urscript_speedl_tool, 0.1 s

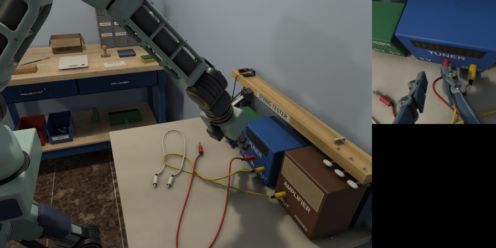R 155 473 646, 39 82 41, 71 1 -70, 28. Camera 1390, 0 53 85, 100 -1 0

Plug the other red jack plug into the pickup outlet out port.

speedl(in_tool([-0.028, -0.064, -0.020, 0.39, -0.01, -0.62]), a=5)
rq_move(204)
